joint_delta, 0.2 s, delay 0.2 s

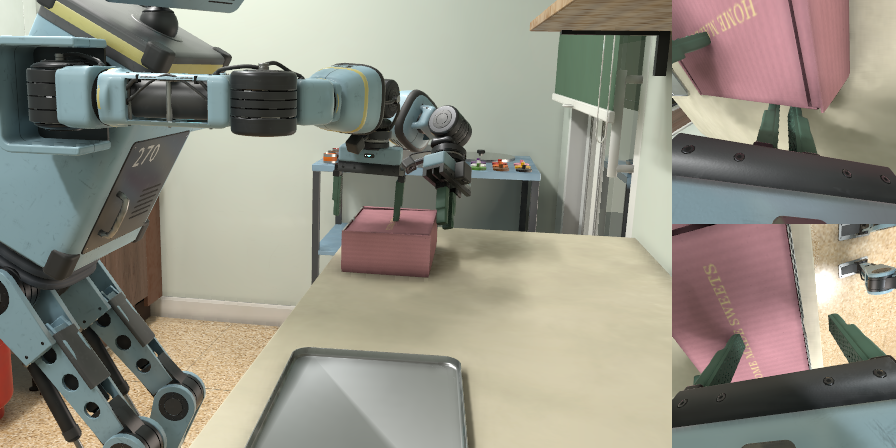R joints 118 10 -90 81 92 -91 -19, 516 3 906, -5 1 -100, -100 -1 5, 100. L joints 111 21 -88 55 117 -66 -3, 658 69 883, 1 -60 -80, 49 70 -52, 12. Torso joints 385. Base. Camera 696 -1324 1168, -17 96 -21, 98 18 2

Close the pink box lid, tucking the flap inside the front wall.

R528533531529534458501501 L523524518495506457491558 B500500500
